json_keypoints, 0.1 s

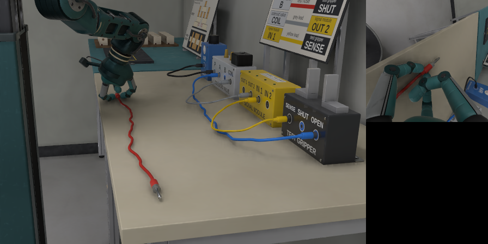R 159 248 837, 5 66 -75, 75 47 46, 22, tips 0 -17 146, -19 -11 99, -16 9 152. Base. Camera 65 -1067 1145, 21 93 -29, 98 -22 1
{"arm": {"points": [153.1, 168.0, 926.9, 143.1, 238.0, 827.7, 174.5, 257.4, 847.0], "thumb": [0.0, -17.1, 145.5], "index": [-18.7, -10.8, 99.0], "middle": [-16.2, 9.4, 152.1]}, "base": [0.0, 0.0, 0.000]}

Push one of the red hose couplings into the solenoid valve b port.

{"arm": {"points": [152.7, 167.8, 925.7, 146.0, 239.8, 828.6, 170.2, 254.8, 843.3], "thumb": [0.0, -8.0, 146.1], "index": [-18.5, -11.2, 99.5], "middle": [-8.7, 4.9, 150.1]}, "base": [-0.2, 0.0, 0.000]}
